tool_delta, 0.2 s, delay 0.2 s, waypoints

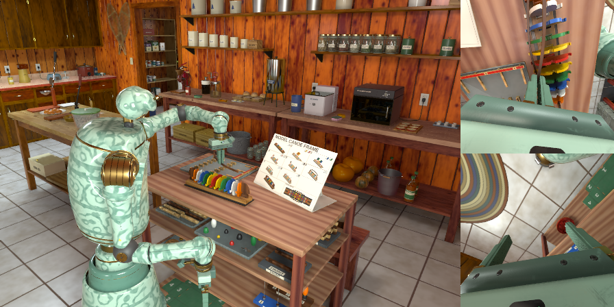R -97 951 1052, 0 100 0, -15 0 99, 110. L -45 608 1587, 1 100 1, -89 1 -45, 4. Base. Camera 1569, 0 34 94, 100 0 0

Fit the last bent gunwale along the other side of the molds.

R501500499500500500500 L547554519500500450496 B501500500
